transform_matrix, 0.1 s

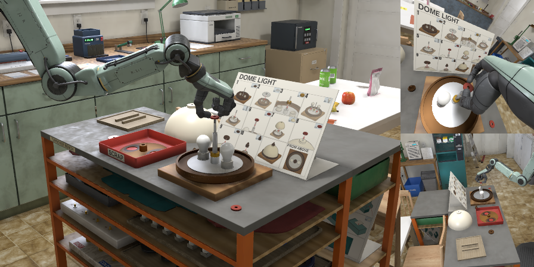R 652 -154 192, 1 17 -98, 100 -10 0, 10, tips 22 37 128, 24 77 130, 8 54 76, -14 52 67. Base. Camera 148 -1456 606, 32 90 -31, 94 -33 -1
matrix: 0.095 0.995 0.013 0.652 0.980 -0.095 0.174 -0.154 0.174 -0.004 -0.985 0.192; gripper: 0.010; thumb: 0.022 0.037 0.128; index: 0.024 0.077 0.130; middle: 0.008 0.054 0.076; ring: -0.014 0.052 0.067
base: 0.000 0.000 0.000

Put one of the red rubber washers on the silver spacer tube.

matrix: 0.094 0.995 0.013 0.652 0.980 -0.095 0.173 -0.154 0.174 -0.004 -0.985 0.187; gripper: 0.000; thumb: 0.024 0.047 0.123; index: 0.026 0.068 0.126; middle: 0.008 0.053 0.076; ring: -0.014 0.051 0.067
